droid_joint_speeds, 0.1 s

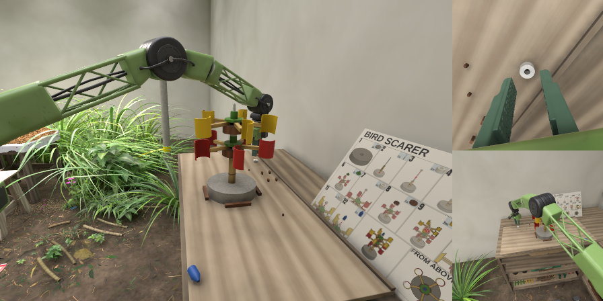R joints -18 64 51 0 65 -111, 1086 326 52, 0 0 -100, 78 62 0, 32. Torso joints 591. Base. Camera 616 -593 413, 31 90 -32, 95 -32 3

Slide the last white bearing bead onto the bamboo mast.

[0.00, 0.07, 0.07, 0.00, -0.14, 0.00, 0.69, 0.001, 0.000, 0.000, 0.00]
